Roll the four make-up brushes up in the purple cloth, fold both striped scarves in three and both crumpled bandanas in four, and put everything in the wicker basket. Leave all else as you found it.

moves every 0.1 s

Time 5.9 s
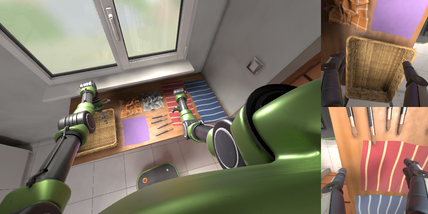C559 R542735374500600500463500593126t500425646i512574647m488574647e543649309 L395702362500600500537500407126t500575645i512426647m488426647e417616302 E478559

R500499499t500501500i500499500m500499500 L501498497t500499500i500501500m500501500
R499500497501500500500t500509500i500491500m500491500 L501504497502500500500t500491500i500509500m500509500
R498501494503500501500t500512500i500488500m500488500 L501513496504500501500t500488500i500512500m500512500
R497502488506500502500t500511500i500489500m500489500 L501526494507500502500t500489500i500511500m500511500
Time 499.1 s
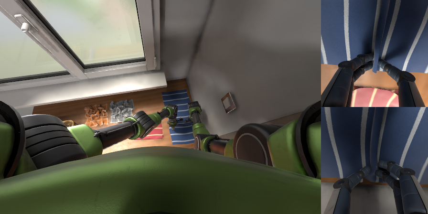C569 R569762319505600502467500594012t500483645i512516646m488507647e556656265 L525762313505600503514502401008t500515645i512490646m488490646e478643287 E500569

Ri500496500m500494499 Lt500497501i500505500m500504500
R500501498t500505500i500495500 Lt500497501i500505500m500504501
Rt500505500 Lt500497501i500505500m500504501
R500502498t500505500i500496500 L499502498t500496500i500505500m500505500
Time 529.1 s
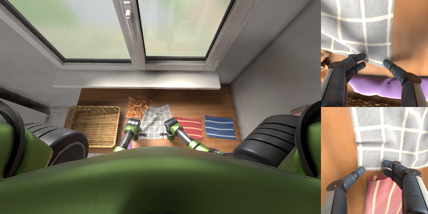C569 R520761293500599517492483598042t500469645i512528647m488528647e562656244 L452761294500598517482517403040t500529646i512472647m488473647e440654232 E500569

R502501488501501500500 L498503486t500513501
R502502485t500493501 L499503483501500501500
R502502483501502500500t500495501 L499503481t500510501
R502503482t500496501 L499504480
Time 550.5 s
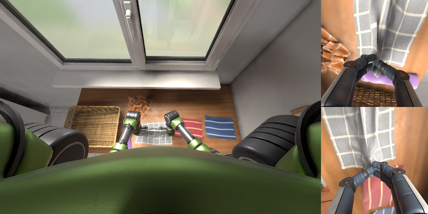C568 R518743300500599516501484599000t500492645i512503646m488503647e563655242 L457745301500599514500514401000t500507645i512496647m488495646e440654233 E500569

R500473505507500500500 L499476504507500500500
R500473505506500499500 L499476505507500500500
R500473505506500500500 L499476504506500500500
R500475505506500500500 L499477505506500500500
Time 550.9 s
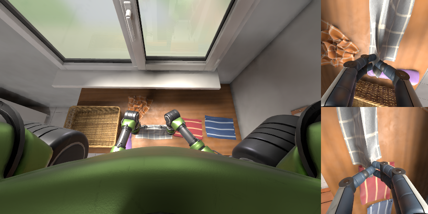C568 R518735302500597523501477597000t500492645i512503646m488503647e566655238 L456738303500598521500521402000t500507645i512496647m488495646e439653228 E500569

R500477505506500500500 L499478504505500500500
R500481505 L500482504505500500500
R500485504503500500500 L500486503
R500491502502500500500 L500492502
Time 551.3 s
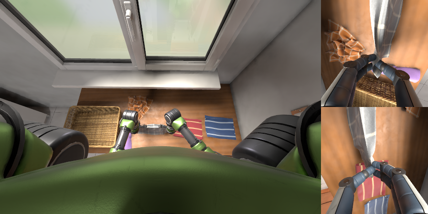C568 R518727304500596528501472596000t500492645i512503646m488503647e567654236 L456731304500596527500527404000t500507645i512496647m488495646e439652225 E500569

R500496501
hold
L500499500
hold
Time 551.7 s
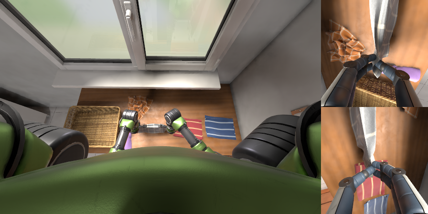C568 R518727304500596529501471596000t500492645i512503646m488503647e567654236 L456731305500596527500527404000t500507645i512496647m488495646e439652225 E500569

hold
hold
hold
hold
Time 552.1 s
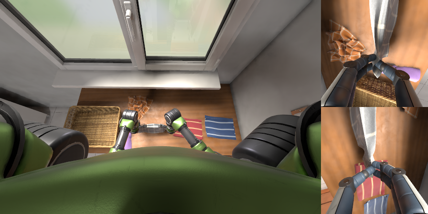C568 R518727304500596529501471596000t500492645i512503646m488503647e567654236 L456731305500596527500527404000t500507645i512496647m488495646e439652225 E500569

hold
hold
hold
hold
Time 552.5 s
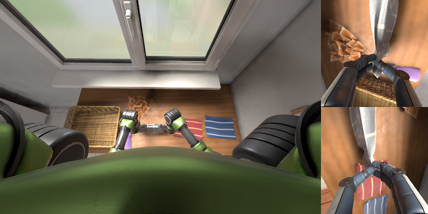C568 R518727304500596529501471596000t500492645i512503646m488503647e567654236 L456731305500596527500527404000t500507645i512496647m488495646e439652225 E500569

hold
hold
hold
hold
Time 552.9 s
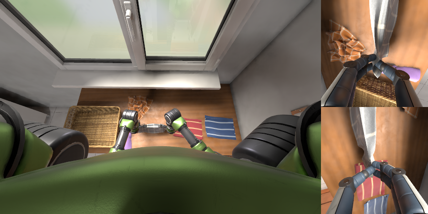C568 R518727304500596529501471596000t500492645i512503646m488503647e567654236 L456731305500596527500527404000t500507645i512496647m488495646e439652225 E500569

hold
hold
hold
hold
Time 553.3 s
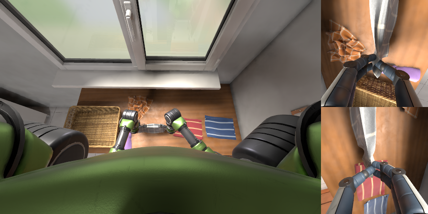C568 R518727304500596529501471596000t500492645i512503646m488503647e567654236 L456731305500596527500527404000t500507645i512496647m488495646e439652225 E500569

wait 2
R500497501501500500500 L500497500501500500500
R500494503502500500500 L500495502502500500500
R501491505503500500500 L500491504503500500500
R501488507504500500500 L500489505504500500500
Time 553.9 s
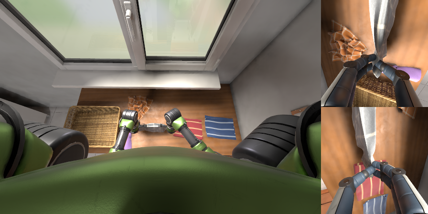C568 R518726305500595530501470595000t500492645i512503646m488503647e568654236 L456729305500596529500529404000t500507645i512496647m488495646e438652224 E500569

R501488507 L500489504504500500500
R501491506503500500500 L500490504
R500494504
hold
